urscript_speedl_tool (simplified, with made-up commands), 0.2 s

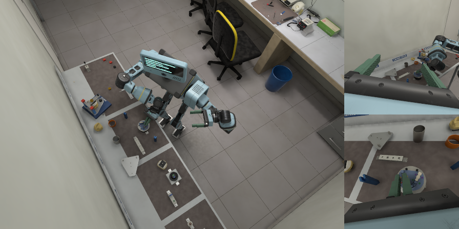R -138 1569 719, -45 69 -57, -79 0 62, 7. L 189 1240 610, -100 7 -5, -3 33 94, 110. Base. Camera 2513, 4 89 46, 100 -4 0

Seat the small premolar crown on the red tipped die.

right: speedl(in_tool([-0.011, 0.007, 0.011, 0.00, 0.00, 0.00]), a=5)
right: rq_move(240)
left: speedl(in_tool([0.000, 0.000, 0.000, 0.00, 0.00, 0.00]), a=5)
left: rq_move(0)
set_base([0.000, 0.000, 0.00])
